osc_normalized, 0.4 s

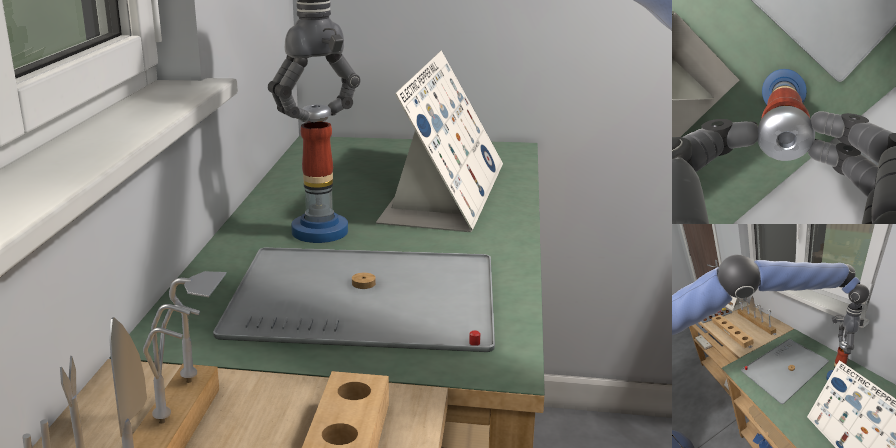R 346 -1129 235, 1 0 -100, 100 -1 1, 47, tips 0 -35 161, 15 34 162, -15 35 162. Base. Camera 1051 274 647, -43 -82 -37, -88 48 -3

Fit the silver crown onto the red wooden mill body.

[0.002, -0.003, -0.119, 0.009, -0.009, 0.000, 0.58, 0.000, 0.000, 0.000, 0.000, 0.000, 0.000, 0.000, 0.000, 0.000, 0.000, 0.000, 0.000]
